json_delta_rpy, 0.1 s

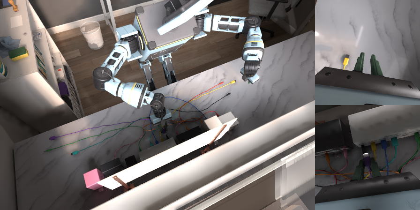R 623 -264 70, 42 -1 -91, 0 -100 1, 19. L 547 404 85, -4 42 -91, 100 9 0, 19. Base. Camera 979 -464 1069, -45 21 -87, 42 91 0

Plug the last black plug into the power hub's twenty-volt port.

{"right": {"grip": 0.00}, "base": {"forward": -0.6, "left": -13.3, "turn_left": 0.0}}
